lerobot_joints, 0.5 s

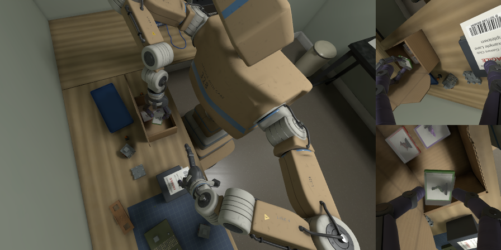R joints 127 10 -109 118 -57 15 60, 333 -65 122, 11 14 -98, -77 64 1, 38, tips 0 -27 146, 0 28 146. L joints 122 55 -109 115 -52 36 40, 352 184 173, -8 -60 -80, 55 64 -53, 126, tips 0 75 146, 0 -74 147. Torso joints 421. Base. Camera 440 237 828, -27 -26 -93, -85 52 10
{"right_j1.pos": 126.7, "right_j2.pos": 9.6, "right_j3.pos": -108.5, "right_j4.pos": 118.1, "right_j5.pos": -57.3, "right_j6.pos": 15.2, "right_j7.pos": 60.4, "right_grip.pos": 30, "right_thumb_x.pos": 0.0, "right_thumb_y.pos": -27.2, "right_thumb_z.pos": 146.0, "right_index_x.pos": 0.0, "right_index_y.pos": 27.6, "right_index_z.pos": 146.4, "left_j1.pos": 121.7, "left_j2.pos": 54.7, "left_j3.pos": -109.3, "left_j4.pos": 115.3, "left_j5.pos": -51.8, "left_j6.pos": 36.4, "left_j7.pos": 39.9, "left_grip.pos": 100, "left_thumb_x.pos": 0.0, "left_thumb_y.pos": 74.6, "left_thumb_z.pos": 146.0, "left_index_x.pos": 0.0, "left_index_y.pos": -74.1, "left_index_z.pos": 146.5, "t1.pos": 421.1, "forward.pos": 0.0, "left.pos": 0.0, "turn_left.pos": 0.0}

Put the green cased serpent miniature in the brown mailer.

{"right_j1.pos": 121.6, "right_j2.pos": 7.0, "right_j3.pos": -113.2, "right_j4.pos": 117.5, "right_j5.pos": -54.9, "right_j6.pos": 8.4, "right_j7.pos": 60.1, "right_grip.pos": 19, "right_thumb_x.pos": 0.0, "right_thumb_y.pos": -16.6, "right_thumb_z.pos": 142.9, "right_index_x.pos": 0.0, "right_index_y.pos": 11.6, "right_index_z.pos": 142.1, "left_j1.pos": 121.6, "left_j2.pos": 54.7, "left_j3.pos": -109.3, "left_j4.pos": 115.3, "left_j5.pos": -51.7, "left_j6.pos": 36.3, "left_j7.pos": 39.9, "left_grip.pos": 100, "left_thumb_x.pos": 0.0, "left_thumb_y.pos": 74.6, "left_thumb_z.pos": 146.0, "left_index_x.pos": 0.0, "left_index_y.pos": -74.0, "left_index_z.pos": 146.5, "t1.pos": 421.6, "forward.pos": 0.0, "left.pos": 0.0, "turn_left.pos": 0.0}
